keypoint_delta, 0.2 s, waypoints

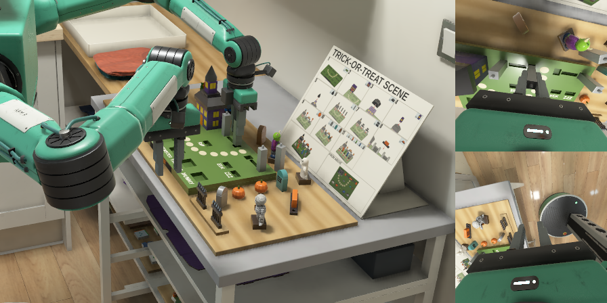R -81 702 1305, 0 100 0, -91 0 -41, 27. L 66 827 1759, 0 100 0, 40 0 -91, 17. Base. Camera 1709, 2 45 89, 100 -5 0

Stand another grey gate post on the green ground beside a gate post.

R500500500 L499505500494500516508500484 B500500500
